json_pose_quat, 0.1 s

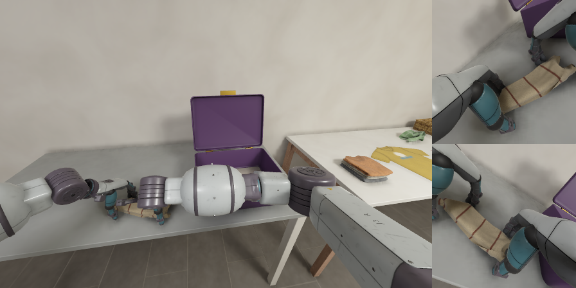R 693 144 822, 2 4 -100, 100 -4 2, 90, tips 21 3 153, 30 113 154, 5 113 154. L 734 315 823, -1 -3 -100, -95 33 -1, 86, tips 21 -5 153, 30 -111 155, 5 -111 155. Base. Head -8 30. Camera 236 -12 1381, 86 -12 -50, -14 -99 0
{"right": {"position": [0.693, 0.144, 0.822], "rotation": [0.009, -0.722, -0.691, -0.021], "gripper": 0.090, "thumb": [0.021, 0.003, 0.153], "index": [0.030, 0.113, 0.154], "middle": [0.005, 0.113, 0.154]}, "left": {"position": [0.734, 0.315, 0.823], "rotation": [0.012, 0.580, -0.814, 0.012], "gripper": 0.086, "thumb": [0.021, -0.005, 0.153], "index": [0.030, -0.111, 0.155], "middle": [0.005, -0.111, 0.155]}, "base": [0.000, 0.000, 0.000], "head": [-0.138, 0.524]}

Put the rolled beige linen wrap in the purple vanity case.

{"right": {"position": [0.693, 0.144, 0.818], "gripper": 0.089, "thumb": [0.021, 0.003, 0.154], "index": [0.030, 0.114, 0.154], "middle": [0.006, 0.113, 0.154]}, "left": {"position": [0.734, 0.315, 0.820], "index": [0.030, -0.110, 0.155]}, "head": [-0.140, 0.524]}
